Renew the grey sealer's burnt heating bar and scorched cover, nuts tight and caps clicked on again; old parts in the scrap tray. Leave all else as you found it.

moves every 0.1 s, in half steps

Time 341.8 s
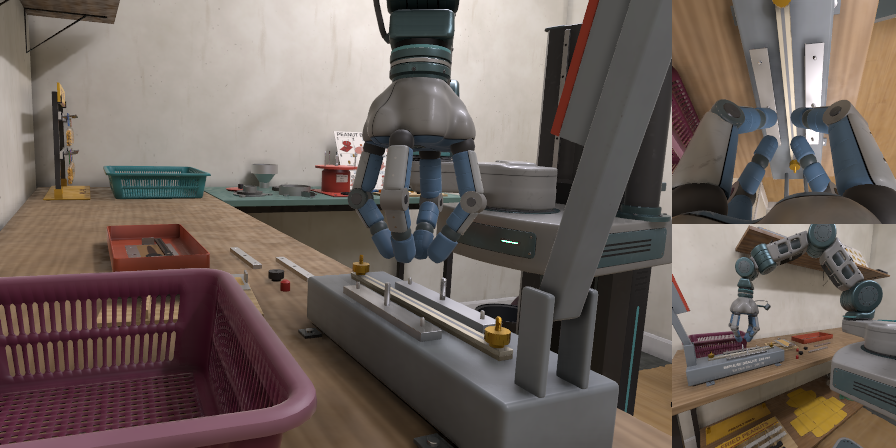C509 R517526389500599488590495456029t500476657i524500658m500524658r476500658e530436463

R449500594e487488567
R449502594504498499500e488486565
R450500592506496499500
R449500594
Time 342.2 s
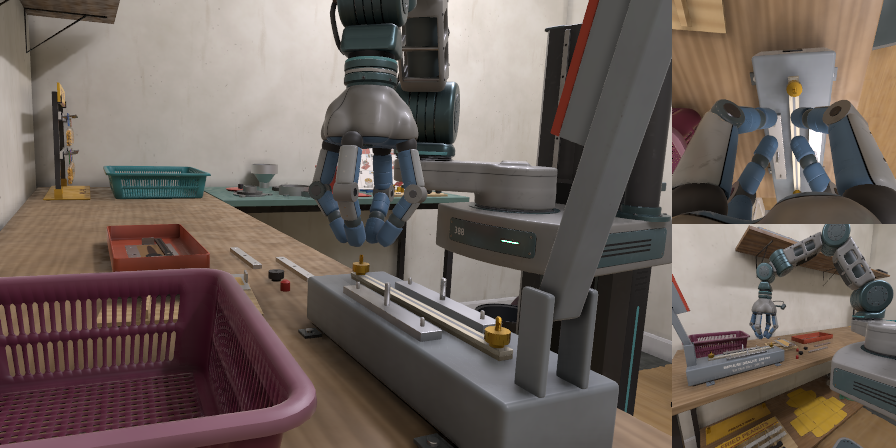C509 R506526410500600491591496458029t500476657i524500658m500524658r476500658e528433478

R449500594504498501500
R449500594506496501500
R449500594
R449502594504498499500
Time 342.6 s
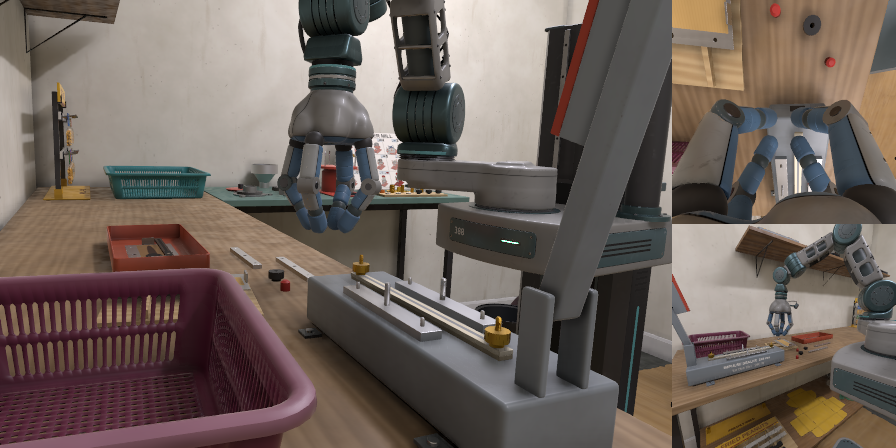C509 R495526430500600494592498460029t500476657i524500658m500524658r476500658e527430491

R449502594506498499500
R452516589506496501500
R455536583504496501500
R463560566504498501500
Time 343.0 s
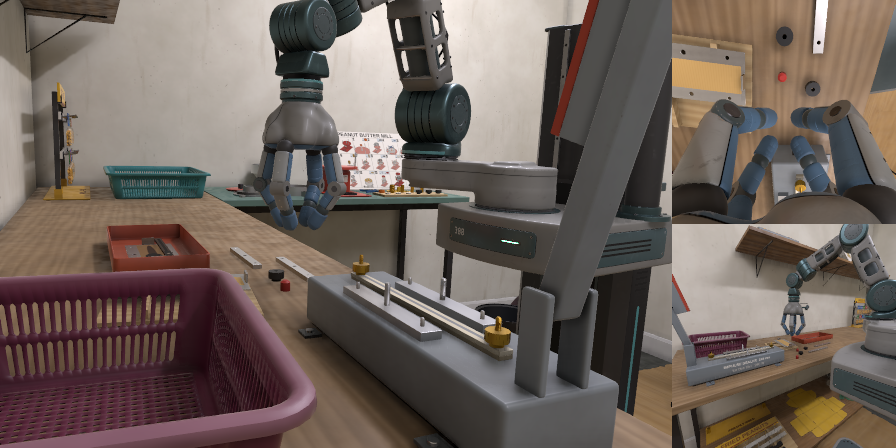C509 R485530450500600497593499463029t500476657i524500658m500524658r476500658e525429499

R476578542504498501500
R490574520504498501500e473530481
R497556507504498501500
R500532502
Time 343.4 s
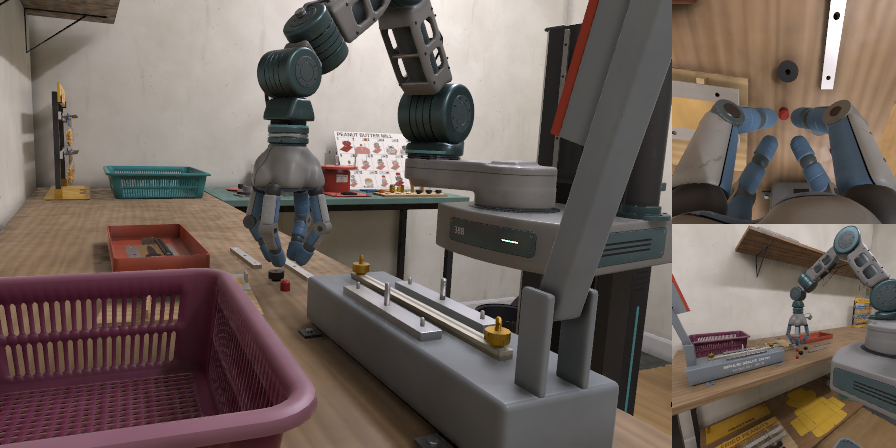C509 R481544456500600500593499464029t500476657i524500658m500524658r476500658e520434496

R500514498
hold
hold
R500512500
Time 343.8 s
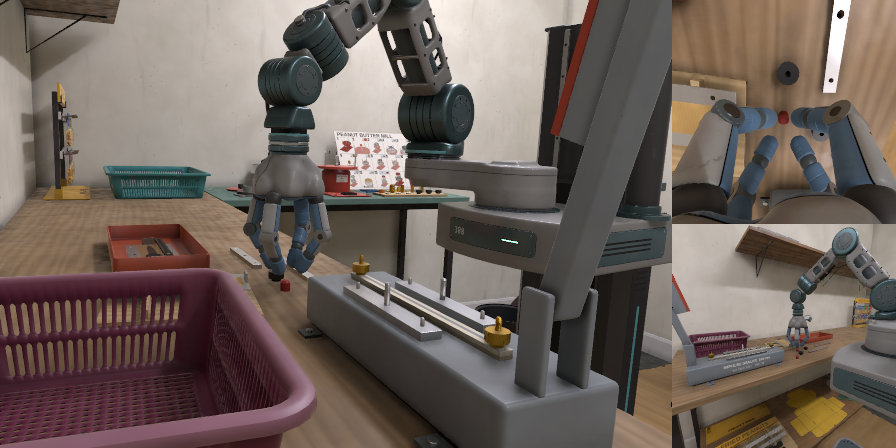C509 R481547456500600500593500464029t500476657i524500658m500524658r476500658e519435496

R500526500
R498528500
R498520500
R500516500
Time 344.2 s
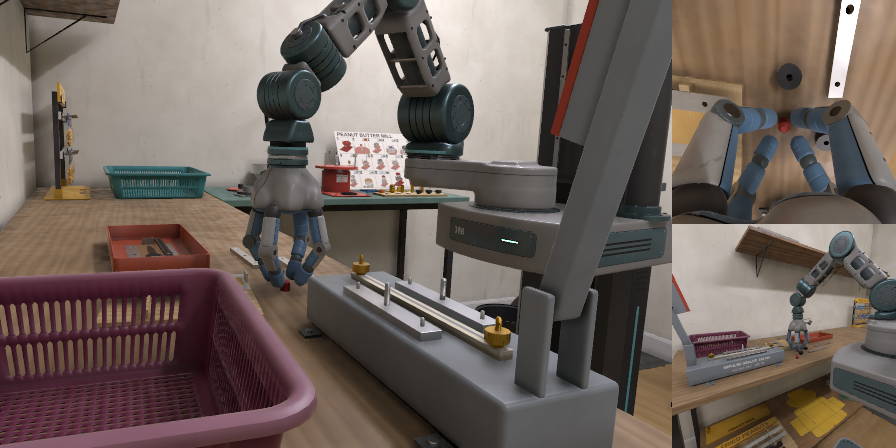C509 R481552456500600500593500464029t500476657i524500658m500524658r476500658e517437493

R500516502
R500510500
hold
hold
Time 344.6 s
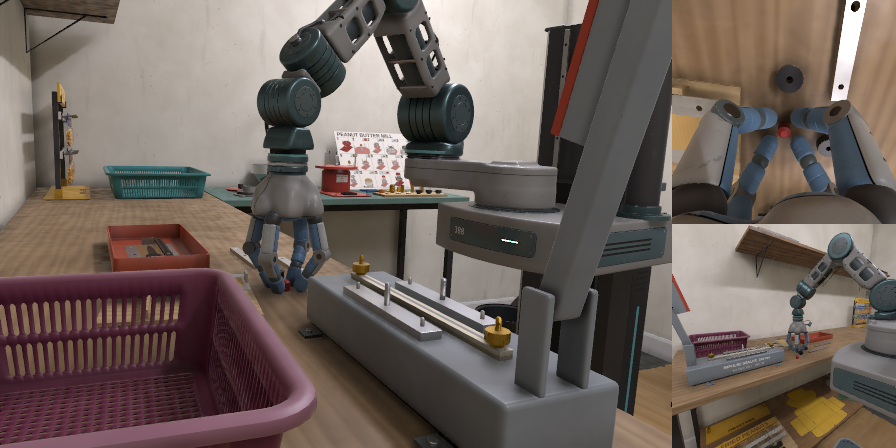C509 R481554456500600500593500464029t500476657i524500658m500524658r476500658e516438493

hold
Rt500504501i495500500m500494500r506500500
hold
Rt500505500i495500500m500494500r506500500
Rt500506500i494500500m500494500r506500500
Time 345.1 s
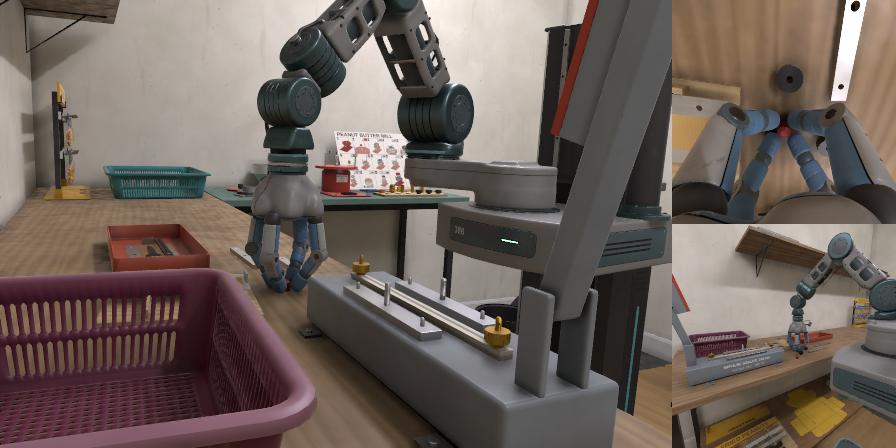C509 R481554456500600500593500464020t500480658i519500658m500519658r482500658e516438493

Rt500506500i495500500m500494500r506500500
Rt500506500i494500500m500494500r506500500
Rt500502499i498500499m500498499r502500499
Rt500506496i491500495m500491495r509500495
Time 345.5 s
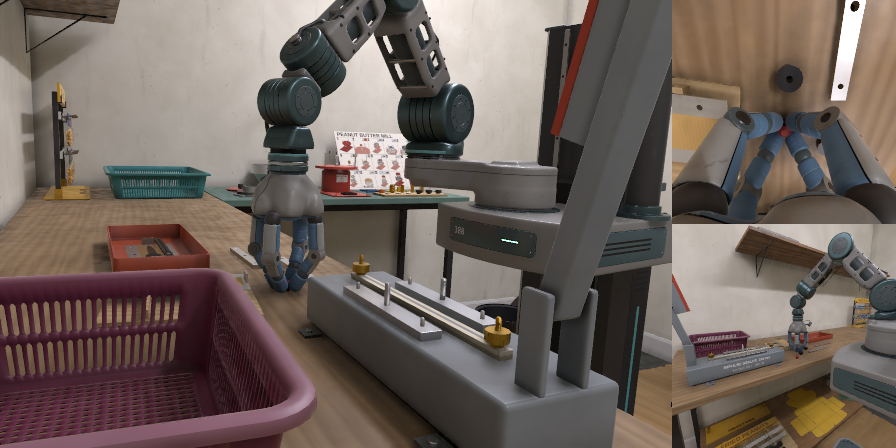C509 R481554456500600500593500464012t500485658i516500658m500516659r485500659e516438493

Rt500510494i484500491m500484491r516500491
Rt500513493i479500488m500479488r521500488
Rr520500488
hold
hold
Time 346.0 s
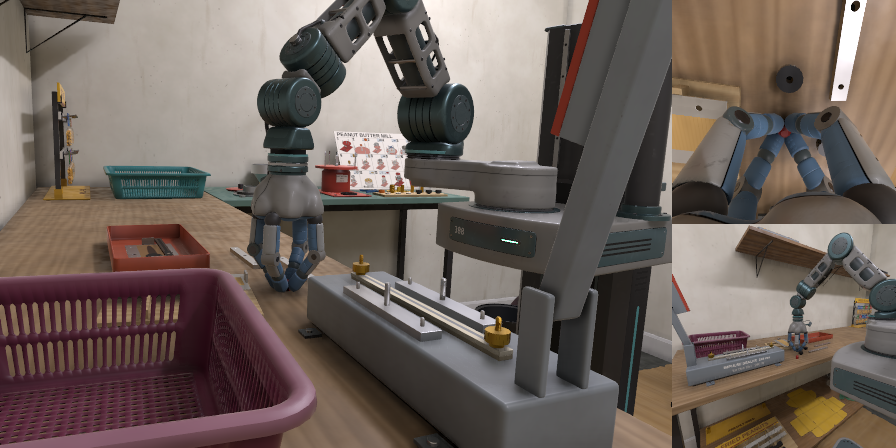C509 R481554456500600500593500464009t500486657i515500657m500514658r487500657e516438493

Ri481500489
R500498500
R500488500
R500474500
R500454500
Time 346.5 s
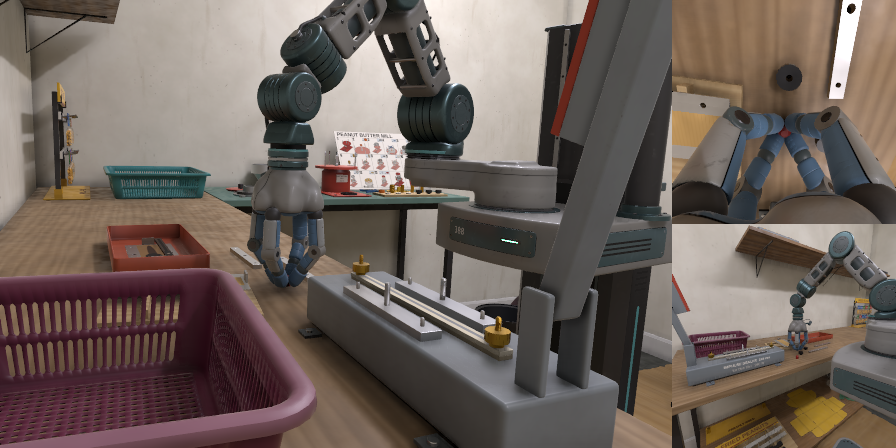C509 R481551456500600500593500464009t500486657i515500657m500514658r487500657e517436494

R500436500498500500500
R503416496
R509404487
R522416457498500498500
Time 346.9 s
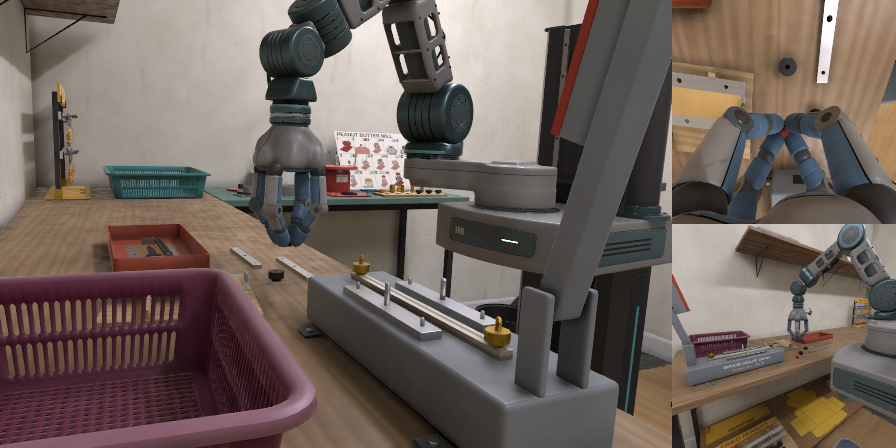C509 R482534455500600499593500464009t500486657i515500657m500514658r487500657e524430500

R536440431
R545470413
R551490406e503512452
R553500402498500498500
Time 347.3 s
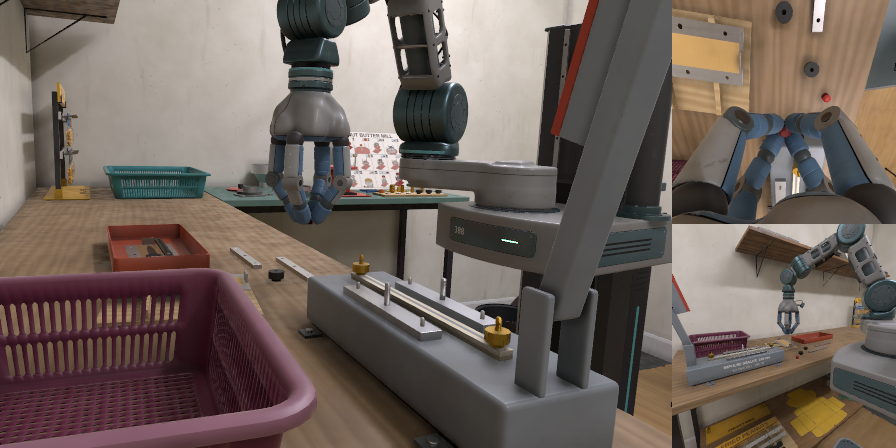C509 R491526438501600499593499464009t500486657i515500657m500514658r487500657e526429493

R553502404
R551502404
R551502404498500500500
R551502406496500499500
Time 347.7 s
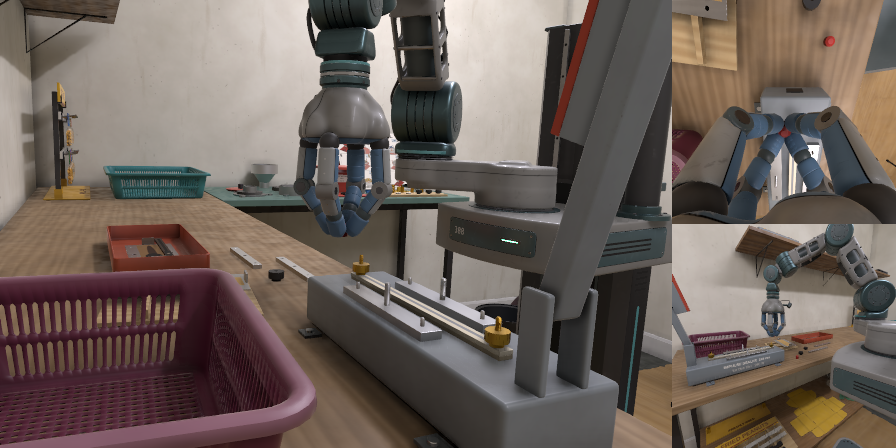C509 R502526417501600498593498464009t500486657i515500657m500514658r487500657e526432480

R551502404
R551502404
R553502404498500500500
R553500406
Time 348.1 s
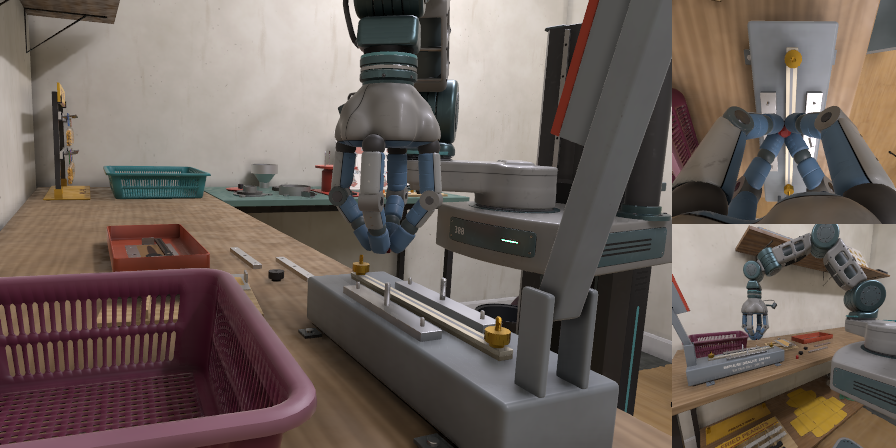C509 R514527396502600497593497464009t500486657i515500657m500514658r487500657e528436464

R551500406496500499500
R548502407e515530432
R545502413e516536430
R538504428498500500500
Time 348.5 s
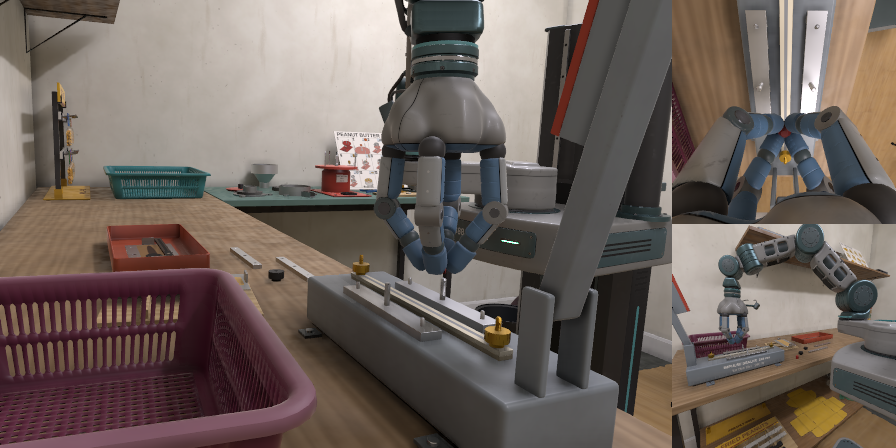C509 R524527376502600495593496464009t500486657i515500657m500514658r487500657e531442448

R530506441
R522508449
R521510453
R520510457
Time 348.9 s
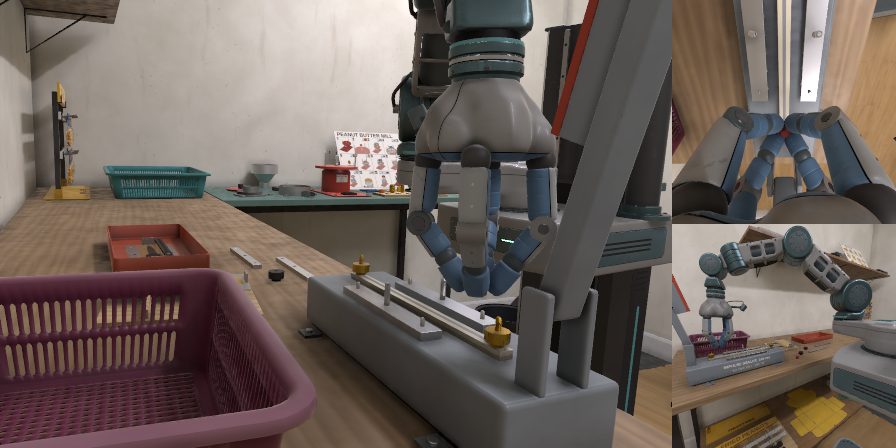C509 R530529364503600495593496464009t500486657i515500657m500514658r487500657e534447437

R517508465
R508504479
hold
hold
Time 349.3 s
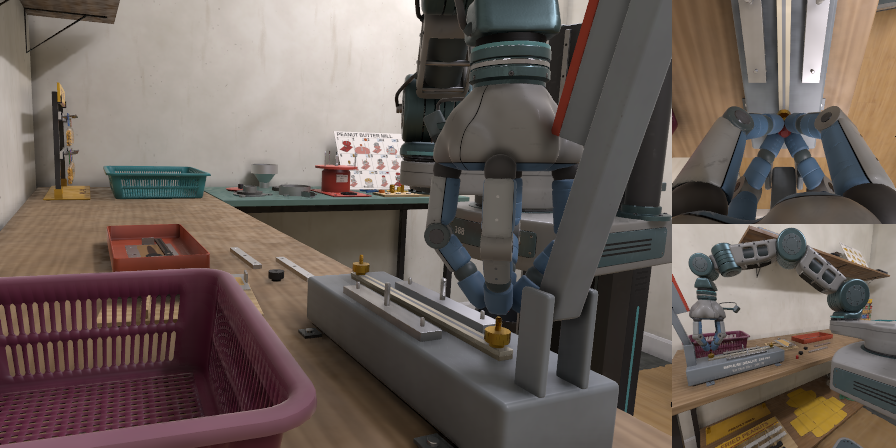C509 R532530359502600495593496464009t500486657i515500657m500514658r487500657e535449433

hold
R500502500
R500504500
R500506500
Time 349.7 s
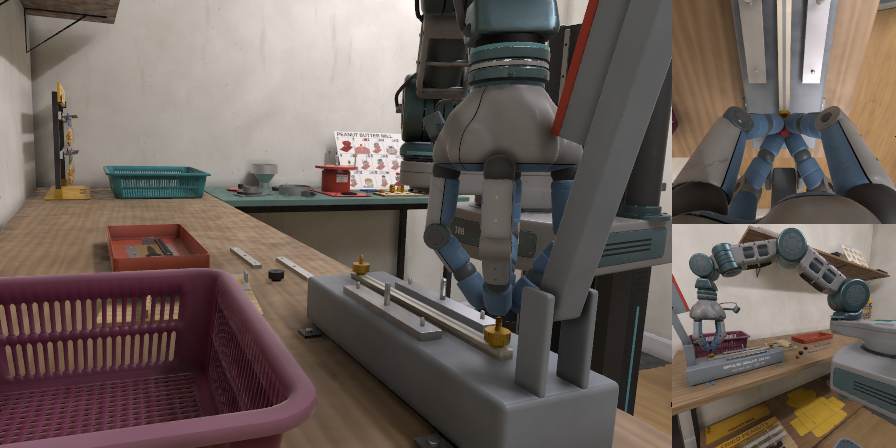C509 R532530359502600495593496464009t500486657i515500657m500514658r487500657e535449433

R500508498
R500510500
R500510500t500511494i480500488m501480487
R500508502
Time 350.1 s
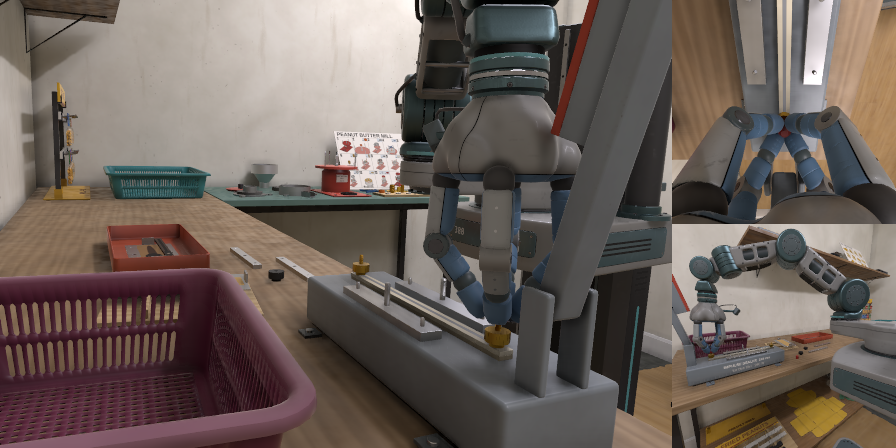C509 R532532359502600494593496464009t500486657i515500657m500514657r487500657e535450433

hold
hold
R500500500
hold
Rt500514492i476500485m501476485r523500485
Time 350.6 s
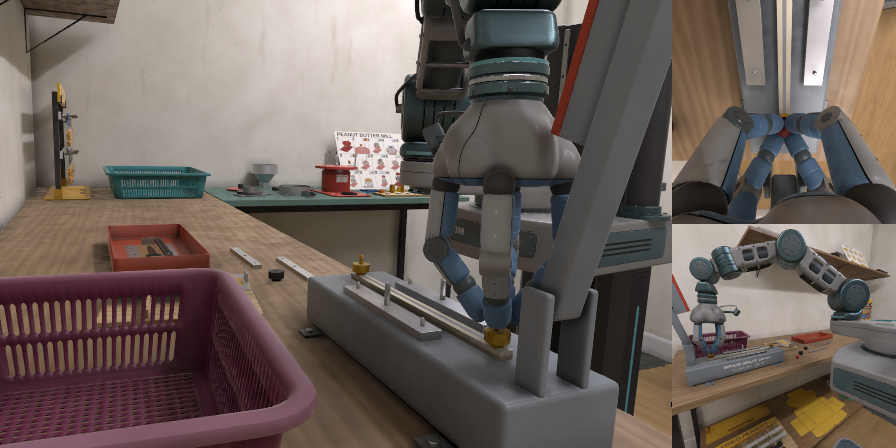C509 R532533359502600494593496464009t500486657i515500657m500514657r487500657e535450432

Rt500522487i466500475m501465475r534500475
Rt500524485i463500471m501463471r537500471
R500504500i462500471m501462471
R500508500
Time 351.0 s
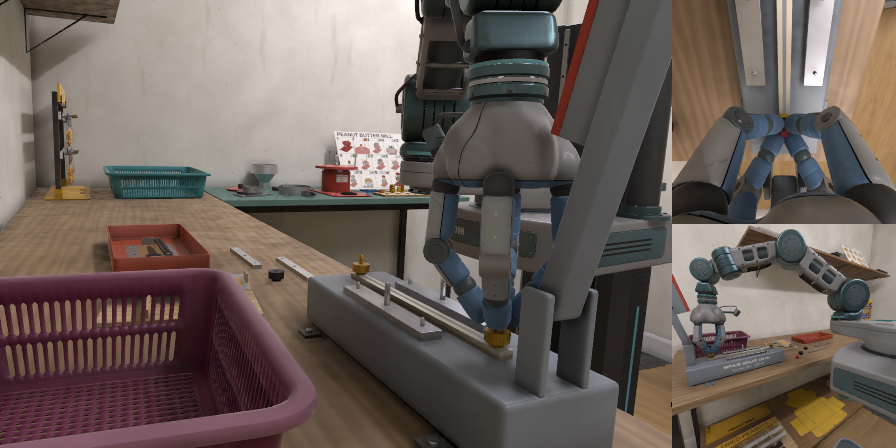C509 R532533359502600494593496464008t500487657i514500657m500513657r487500657e535450432

R500510500t500524485r537500471
R500512502
R500516502
R500520502
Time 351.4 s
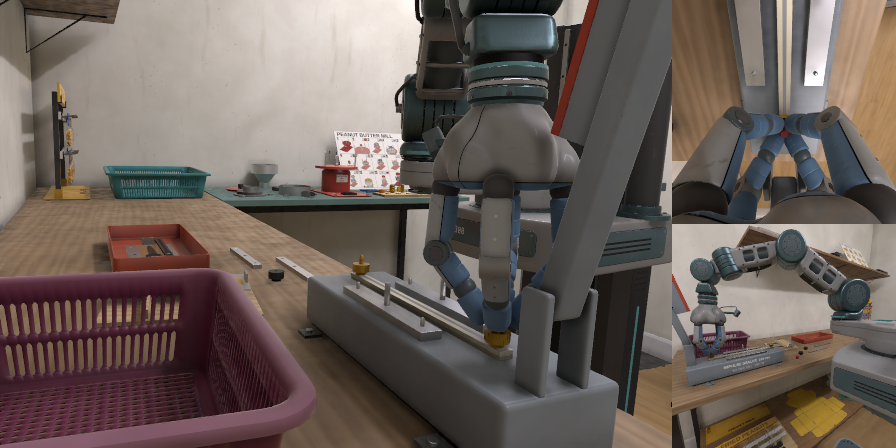C509 R532533359502600494593496464007t500487657i514500657m500513657r487500657e535450432

R500524502
R500526502t500525483i463500471m500463471
R500526500
hold
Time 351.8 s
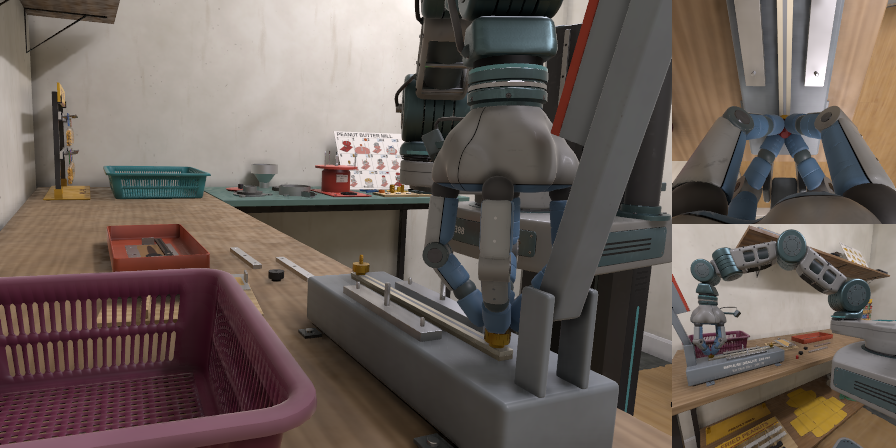C509 R532534359502600493593495464007t500487656i514500657m500514657r487500657e535451432

hold
R498502498500500500500
hold
hold
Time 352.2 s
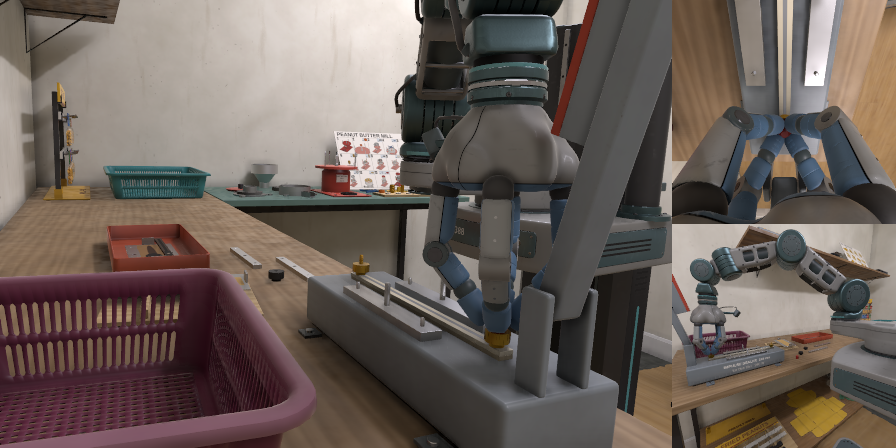C509 R532534359502600494593495464007t500487656i514500657m500514657r487500657e535450432

hold
R500500500
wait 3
Rt500523485i465500474m500464473r536500473
R500508500500500500500t500512493i482500489m500481489r519500489
R500520500t500499500i501500500m500501500r499500500
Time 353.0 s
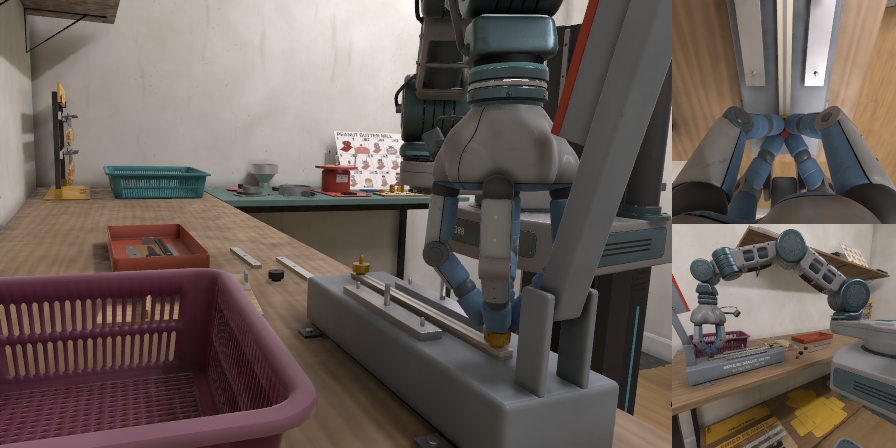C509 R532534359502600494593495464008t500487656i514500657m500514657r487500657e535450433

R500524502502500500500t500498500i502500500m500502500r498500500
R500524502t500496500i504500500m500504500r496500500
Rt500491500i508500500m500508499r491500499
Rt500490501i509500500m500508500r490500500
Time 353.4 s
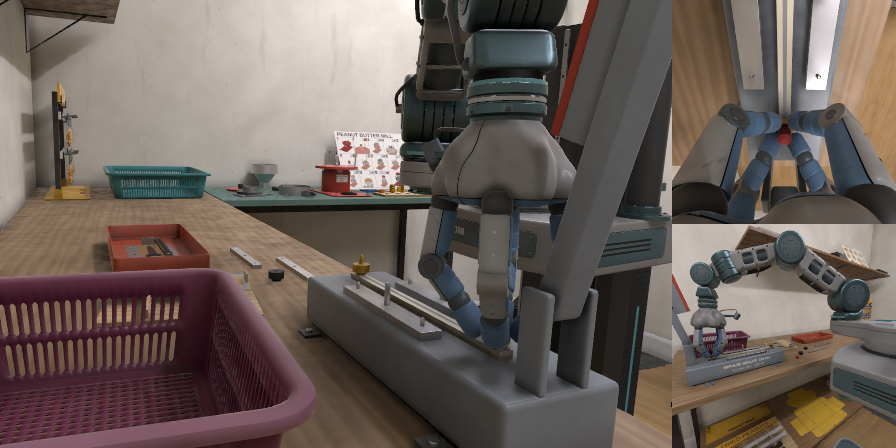C509 R532536359502600495593496464018t500482656i519500657m500519657r482500657e535451432

Rt500493501i506500500m500507500r491500500
Rt500498501i502500500m500503500r497500500
R500490502m500500501
R499476504m500499500r502500500
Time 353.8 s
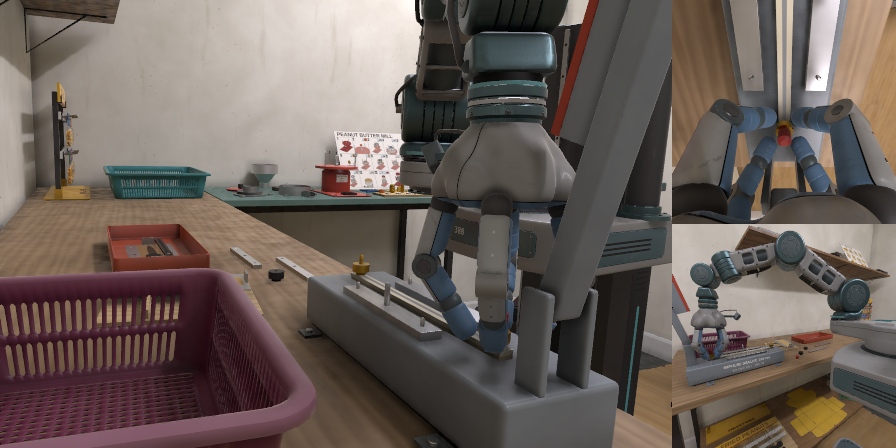C509 R532536359502600495593496464030t500475657i525500657m500525657r475500657e535451432

R495466513
R488462528
R480464553
R471468578
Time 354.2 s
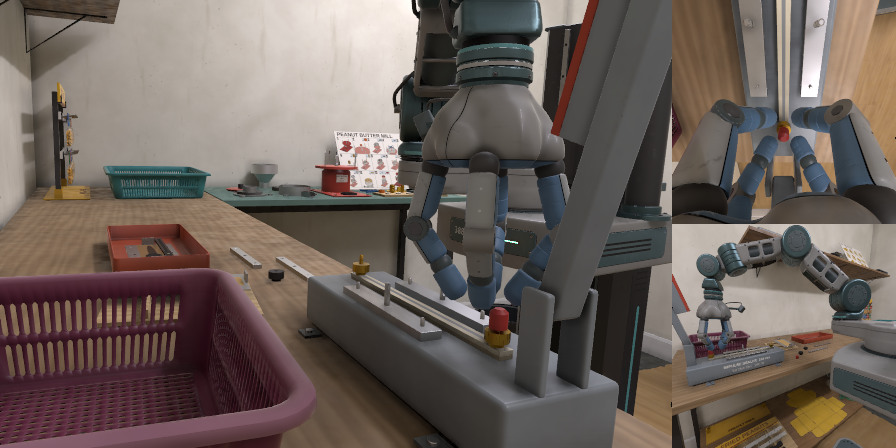C509 R530529365502600494593496464029t500476657i524500657m500524657r476500657e534446439

R469478596
R472492605502500500500
R473500607504500501500
R471500608
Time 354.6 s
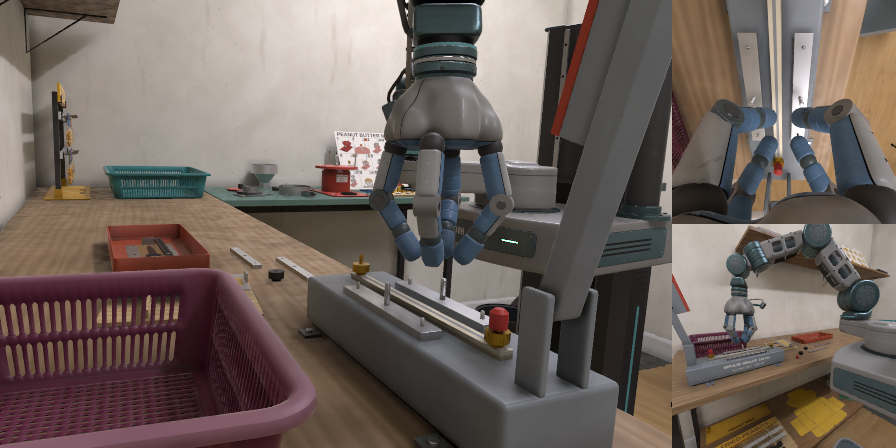C509 R524526384502600494593497464029t500476657i524500657m500524657r476500657e532437458

R471500608504500499500e493478588
R473500609
R473500609504500501500
R473500607
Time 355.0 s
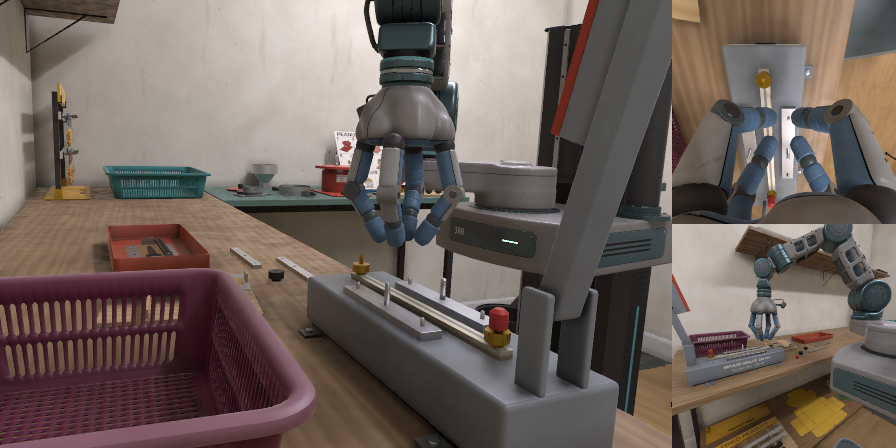C509 R517526411501600496593497464029t500476657i524500657m500524657r476500657e531431477

R471502607504500501500
R471502608
R472512605504500501500
R474528601
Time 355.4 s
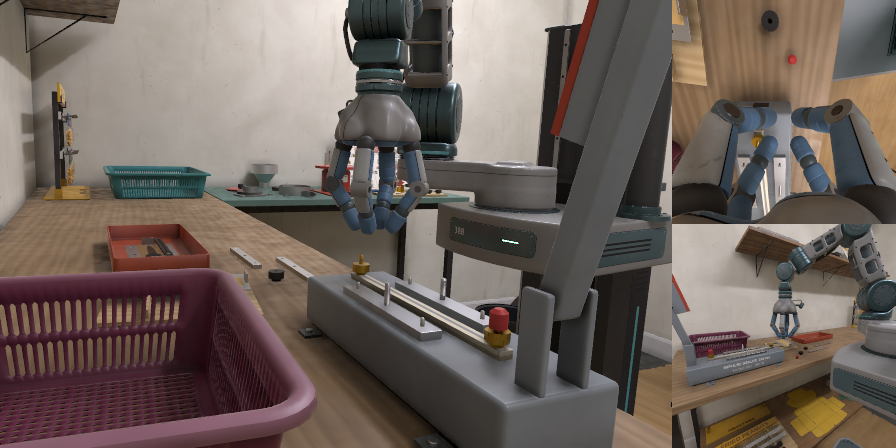C509 R511527434501600498593499464029t500476657i524500657m500524657r476500657e533427494

R480554582
R485578556504500501500
R492580529
R498562510
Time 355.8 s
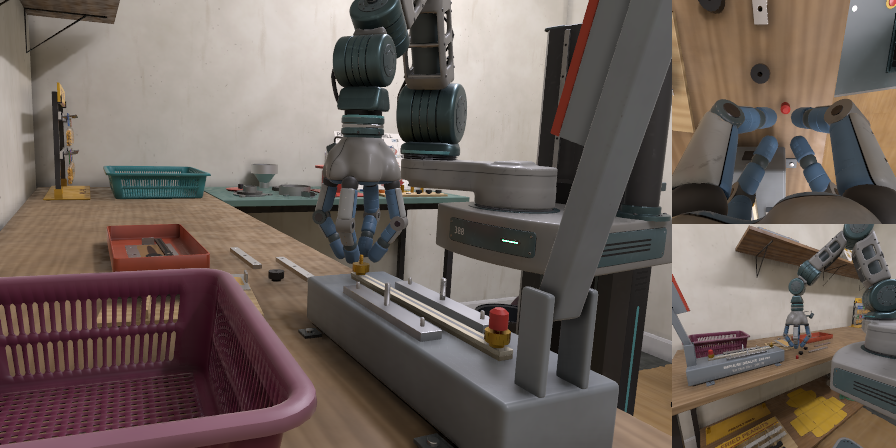C509 R508542447501600500593499464029t500476657i524500657m500524657r476500657e531428495

R499536504
R500514502
hold
R500500500
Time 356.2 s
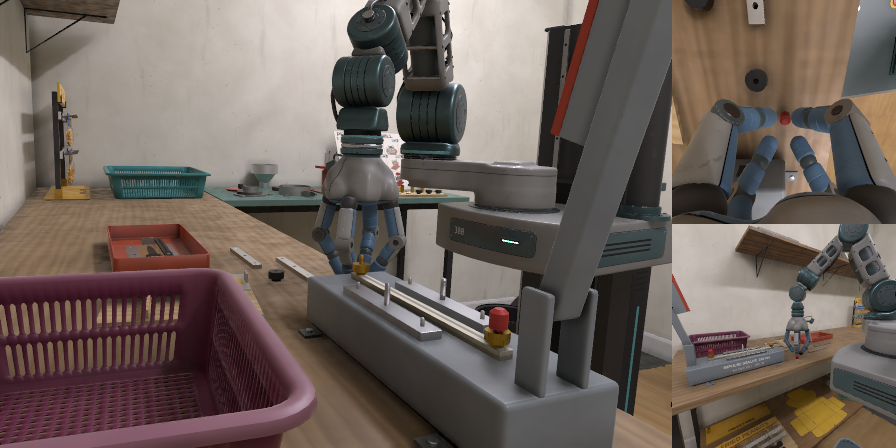C509 R508547448500600500593500464029t500476657i524500657m500524657r476500657e530429493

hold
R500508498
R502522498e499510494
R504528501
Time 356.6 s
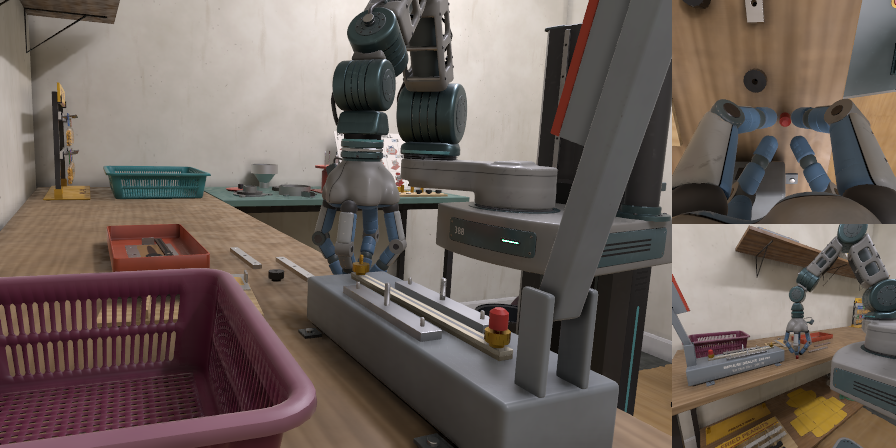C509 R508549448500600500593500464029t500476657i524500657m500524657r476500657e530431492

R502522500
R500518500
R500518500
R502512500
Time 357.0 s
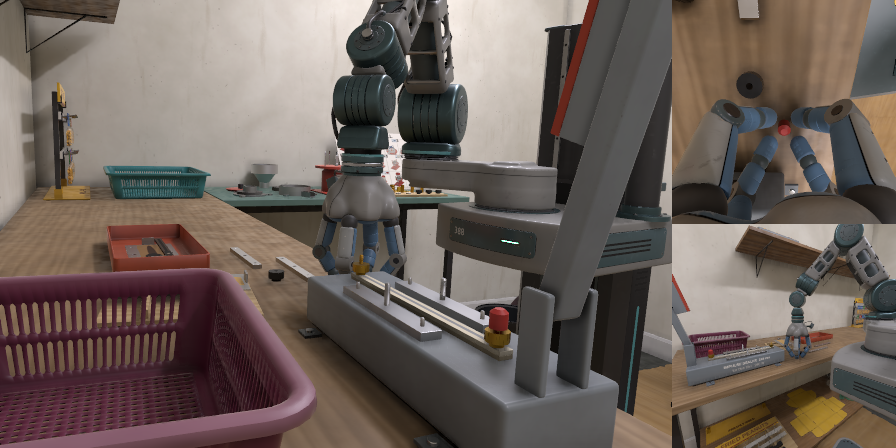C509 R508553448500600500593500464029t500476657i524500657m500524657r476500657e529433489

R500506500
hold
hold
Rt500501500m500499500r501500500
Rt500505500i496500500m500495500r505500500
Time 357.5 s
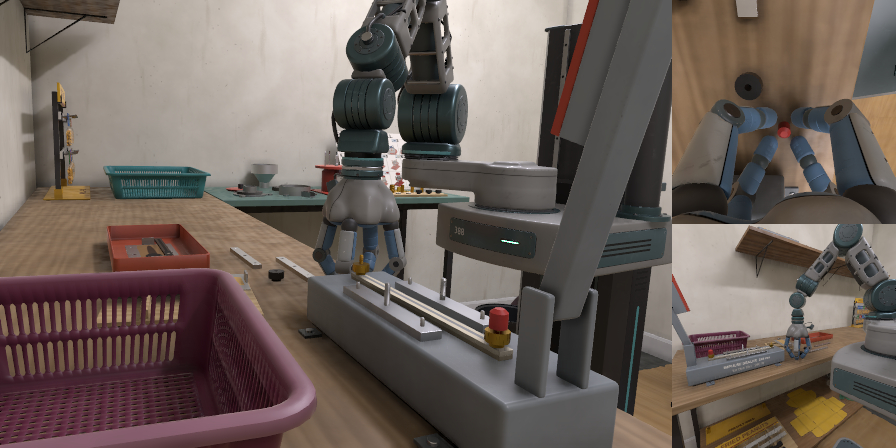C509 R508554448500600500593500464028t500476657i524500657m500524657r477500657e528433489

hold
Rt500505500m500495500r505500500
Rt500505500i496500500m500495500r505500500
Rt500505500m500495500r505500500
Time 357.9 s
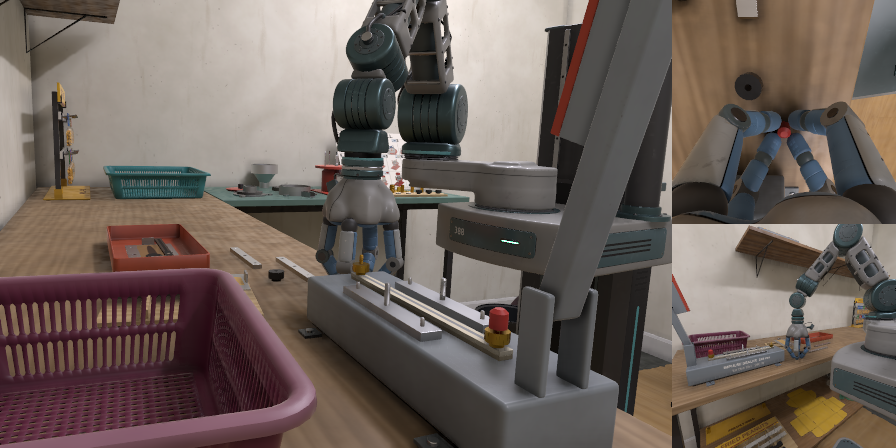C509 R508554448500600500593500464015t500483658i520500657m500517657r483500657e528433489

Rt500505500i496500501m500495500r505500500
Rt500505500i496500501m500495500r505500500
Rt500500499i496500501m500500499r500500499
Rt500499499i494500499m500500499r499500499
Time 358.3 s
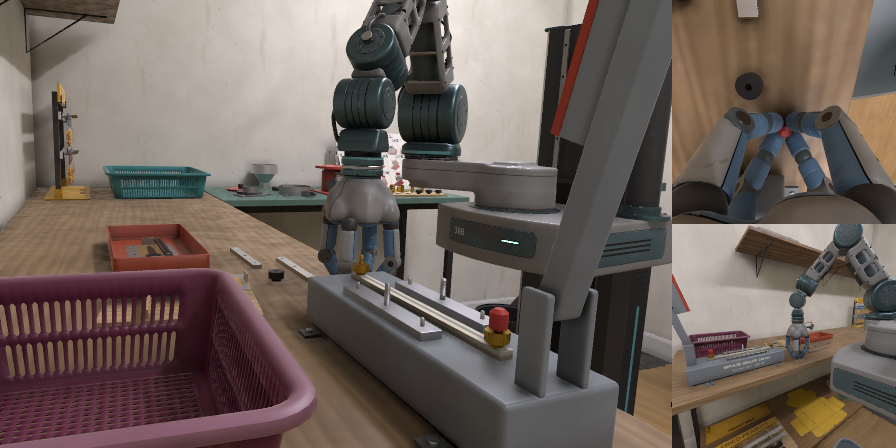C509 R508554448500600500593500464012t500485658i516500658m500516658r484500658e528433489

Rt500506498i494500497m500492497r507500497
Rt500511495i489500493m500485493r515500493
Rt500512495i488500493m500484492r517500492
hold
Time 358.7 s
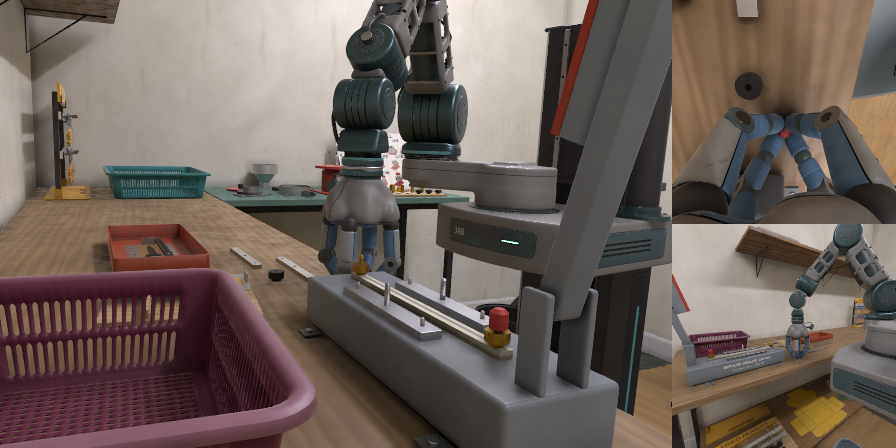C509 R508554448500600500593500464009t500487657i514500657m500515658r486500657e528433489

Rt500510495
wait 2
R500492500
R500482500
R500466500
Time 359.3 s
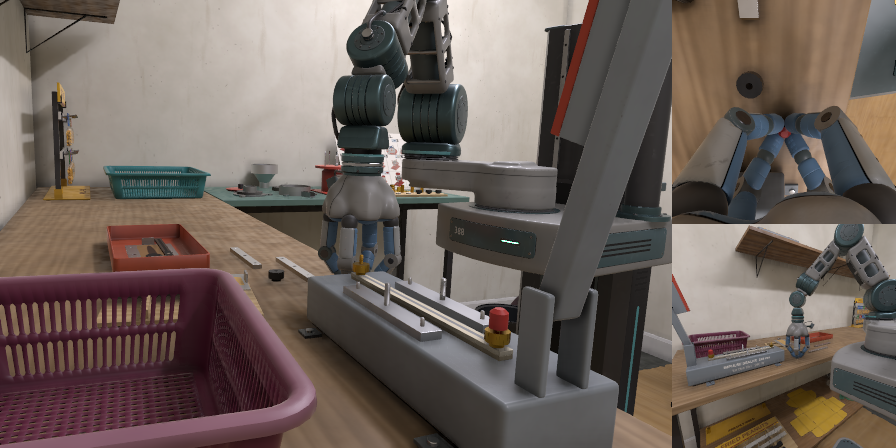C509 R508552448500600500593500464009t500487657i514500657m500515658r486500657e529432490

R500448500
R500428498
R499412494t500511494i486500492m499482491r517500491
R499412473t500512494i484500491m499481490r519500490
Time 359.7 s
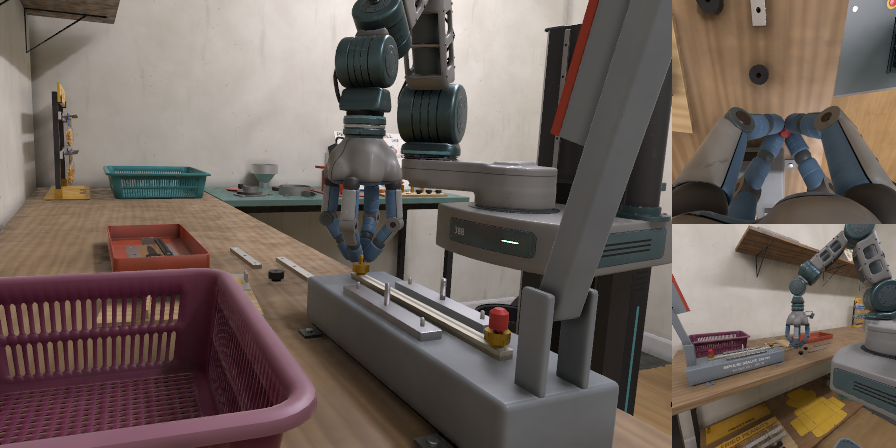C509 R508537447500600500593500464009t500487657i514500657m500515658r486500657e533427498

R498424445t500514493i482500490m499479488r521500488
R497450418m499479488
R498478404m499479488
R499496402m498479488
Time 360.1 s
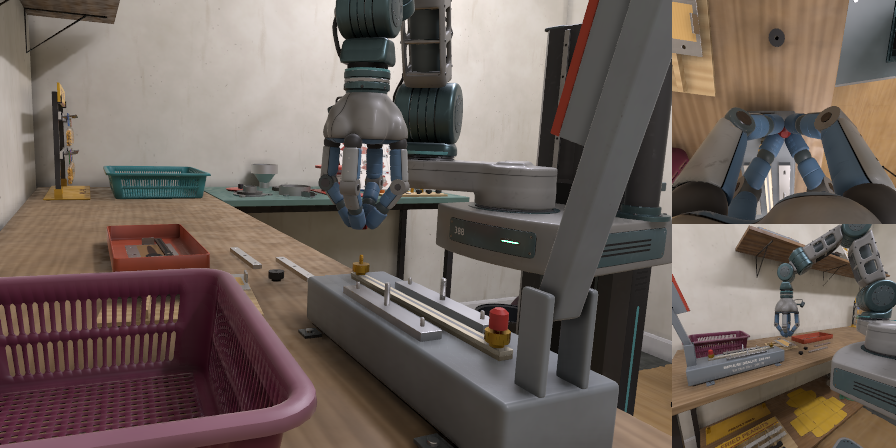C509 R508526432500600500593500464008t500487657i514500657m500515658r486500657e532427491

R498504406m498479488
R498512428m498479488
R500524459m498479488
R499522484m498479488e495514483
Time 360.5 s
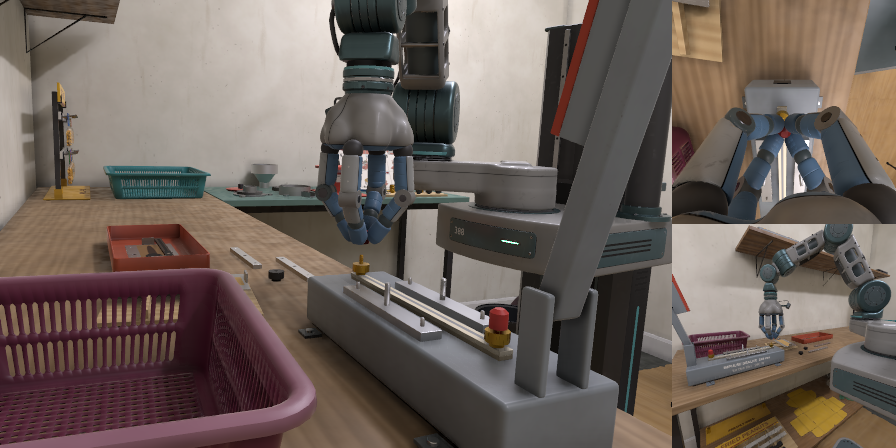C509 R507529417501600501593500464008t500487657i514500657m500515658r486500657e528431478

R499510496m498479488e498512498
R500502500m498479488
Rm498479488
Rm498479488
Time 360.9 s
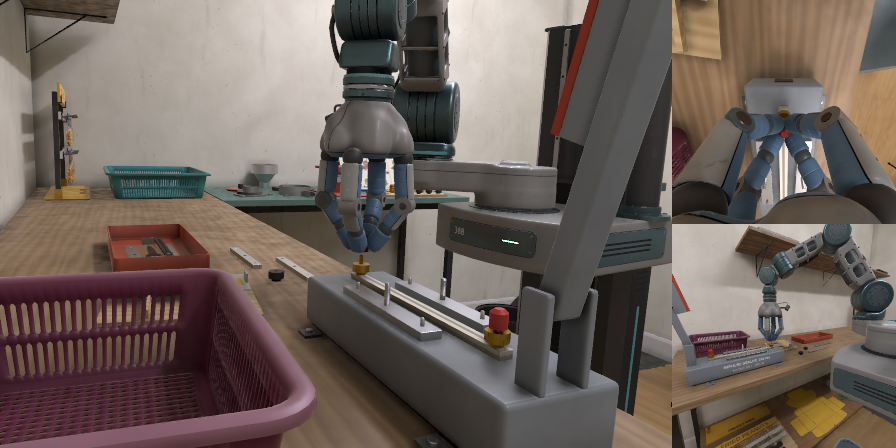C509 R507530416500600500593500464008t500487657i514500657m500515658r486500657e528433477

R500502502t499513493m498479488
R498506502t499513493m498479488
R498508500t499513493m498479488
R500508500t499513493m498479488
